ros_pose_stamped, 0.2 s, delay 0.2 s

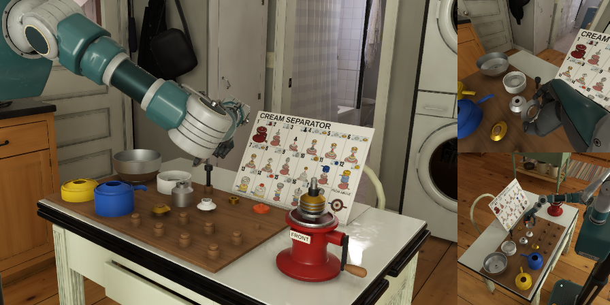R 507 -183 947, -24 50 -84, 94 32 -8, 35, tips 15 11 125, 15 79 125, 7 43 68, -10 41 60, -22 41 55. Camera -517 -962 1329, 80 53 -27, 56 -83 2
pose: {position: {x: 0.5067, y: -0.1834, z: 0.9468}, orientation: {x: -0.566, y: -0.773, z: -0.136, w: 0.252}}
gripper: {position: 0.0350}
thumb: {thumb_x: 0.0149, thumb_y: 0.0115, thumb_z: 0.1246}
index: {index_x: 0.0149, index_y: 0.0794, index_z: 0.1254}
middle: {middle_x: 0.0065, middle_y: 0.0434, middle_z: 0.0681}
ring: {ring_x: -0.0099, ring_y: 0.0409, ring_z: 0.0605}
little: {little_x: -0.0218, little_y: 0.0406, little_z: 0.0548}

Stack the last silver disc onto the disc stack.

pose: {position: {x: 0.4970, y: -0.2170, z: 0.9665}, orientation: {x: -0.587, y: -0.794, z: -0.050, w: 0.150}}
gripper: {position: 0.0201}
thumb: {thumb_x: 0.0151, thumb_y: 0.0170, thumb_z: 0.1244}
index: {index_x: 0.0153, index_y: 0.0744, index_z: 0.1252}
middle: {middle_x: 0.0065, middle_y: 0.0434, middle_z: 0.0680}
ring: {ring_x: -0.0100, ring_y: 0.0411, ring_z: 0.0602}
little: {little_x: -0.0214, little_y: 0.0401, little_z: 0.0551}
